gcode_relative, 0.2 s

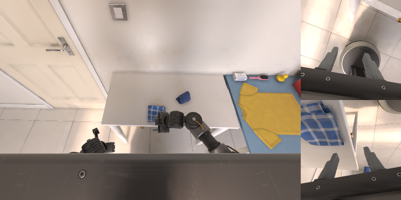R 396 -28 840, 20 48 -86, -97 0 -22, 60. L 252 239 862, 20 5 -98, 13 -99 -3, 59. Base. Head 0 60. Camera 117 0 1626, 50 0 -87, 0 -100 0

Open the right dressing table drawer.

T1 G91 G1 X2.3 Y-39.5 Z-0.8 A4.5 B5.2 C-21.7 S59.9
